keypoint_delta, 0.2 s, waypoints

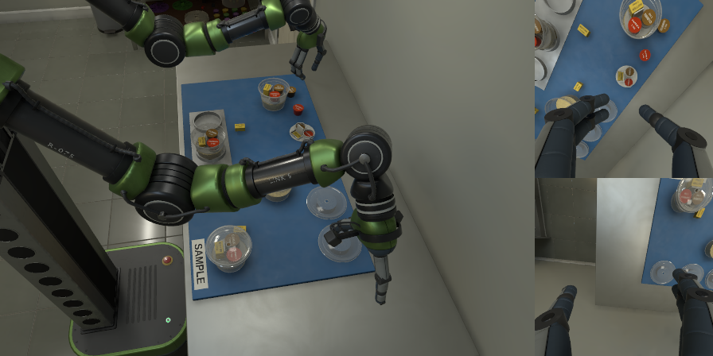R 183 645 324, 0 100 0, -36 0 93, 126, tips 0 -75 146, 12 74 147, -12 74 147. L 135 700 984, 0 100 0, 78 0 62, 40, tips 0 29 145, 12 -28 147, -12 -28 147. Base. Camera 985, 1 78 63, 100 -2 0

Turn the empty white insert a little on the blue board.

R500513501t500500500i500500500m500500500 L500514500504499503497499498t500500500i500499500m500500500 B500500500
